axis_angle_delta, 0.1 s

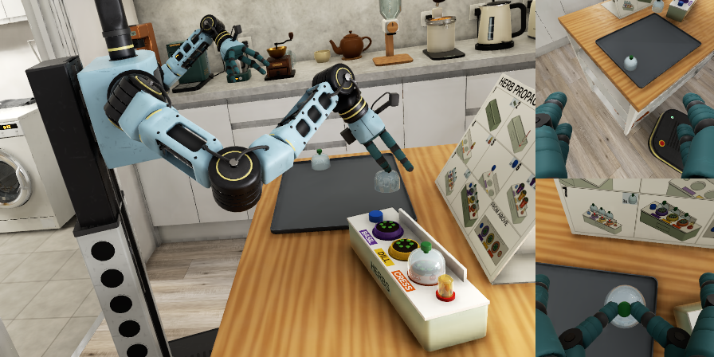R 586 -304 994, 50 -11 -86, -21 -98 0, 112, tips 19 -80 124, 19 79 125, -19 12 131, -19 -14 131. L 406 322 1139, 36 -66 -66, -86 -51 3, 112, tips 19 66 131, 19 -66 131, -19 -66 131, -19 66 131. Camera 160 -1163 1385, 15 91 -39, 96 -22 -15

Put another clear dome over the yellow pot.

right position: -2.2 -6.0 3.0; rotation: 0.00 0.01 -1.00 10.5; thumb: 0.0 0.0 0.0; index: 0.0 0.0 0.0; middle: 0.0 -1.9 -0.9; ring: 0.0 1.9 -0.8
left position: 0.0 0.0 0.0; rotation: 0.82 -0.24 0.52 0.1
